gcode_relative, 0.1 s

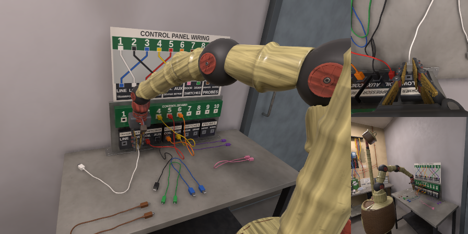R 723 277 91, 21 3 -98, -13 99 0, 18. Base. Camera -115 371 612, 87 -28 -40, -27 -96 8

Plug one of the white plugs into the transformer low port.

G91 G1 X2.1 Y-0.9 Z-0.7 A0.0 B0.0 C0.0 S0.0
